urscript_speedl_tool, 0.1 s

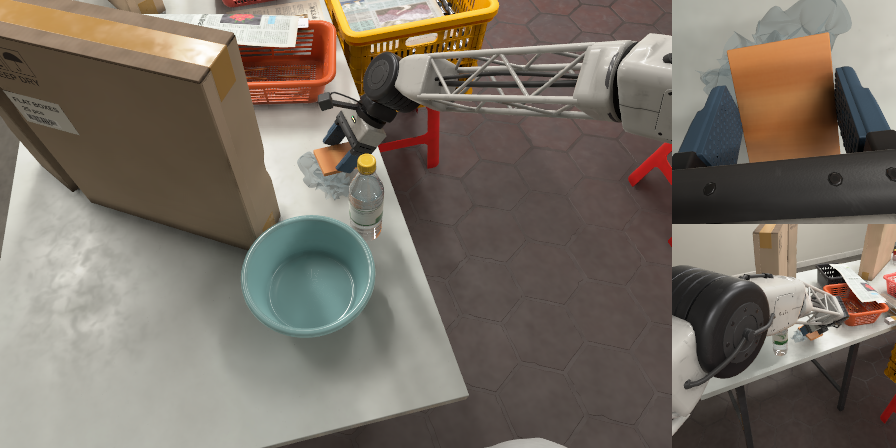R -28 785 677, -60 77 -23, -35 0 94, 69. Camera 1597, -4 84 54, 100 4 0

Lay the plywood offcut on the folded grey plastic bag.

speedl(in_tool([0.068, -0.009, 0.044, 0.01, -0.40, -0.04]), a=5)
rq_move(96)
